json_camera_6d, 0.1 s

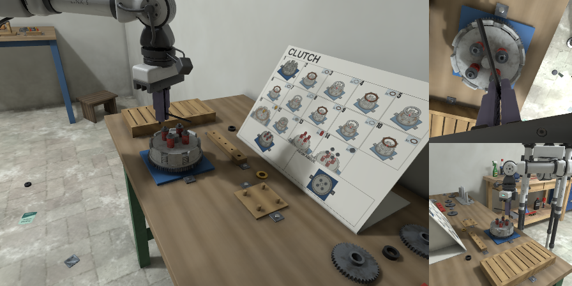R -122 -65 609, -5 86 51, -53 41 -74, 4. Base. Camera 392, 5 -86 -51
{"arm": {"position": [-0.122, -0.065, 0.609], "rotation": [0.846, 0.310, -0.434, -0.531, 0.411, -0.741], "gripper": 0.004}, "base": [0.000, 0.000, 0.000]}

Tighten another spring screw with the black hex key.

{"arm": {"position": [-0.121, -0.068, 0.609], "rotation": [0.986, 0.124, -0.116, -0.162, 0.496, -0.853], "gripper": 0.000}, "base": [0.000, 0.000, 0.000]}
